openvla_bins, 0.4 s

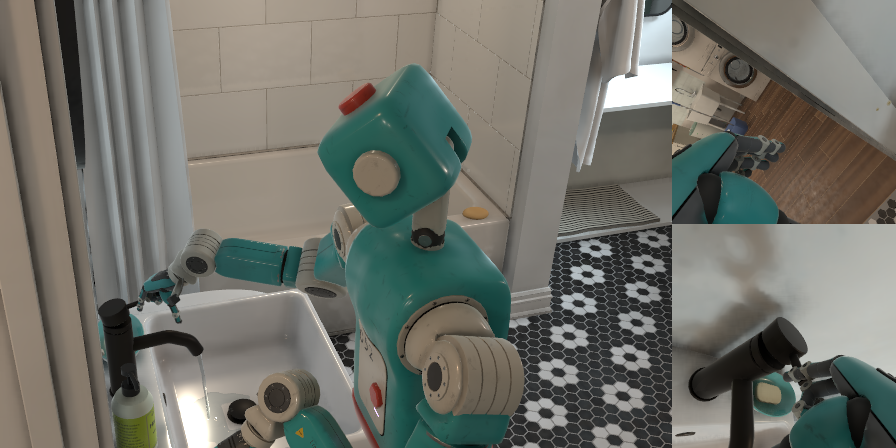R -302 151 1472, -8 85 52, -93 -26 27, 45, tips 10 -8 81, 11 66 83, 4 29 49, -6 27 44, -14 26 39. L -139 334 1101, -3 86 51, 95 -14 28, 63, tips 10 8 81, 14 -69 82, 3 -70 83, -8 -70 80, -19 -69 68. Camera 1178, 3 -86 -51

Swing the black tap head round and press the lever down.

129 129 126 128 128 128 192 128 128 128 128 130 127 128 128 128 128 128 128 128 128 128 128 128 128 128 128 128 255 128 128 128 128 128 128 128 128 128 128 128 128 128 128 128
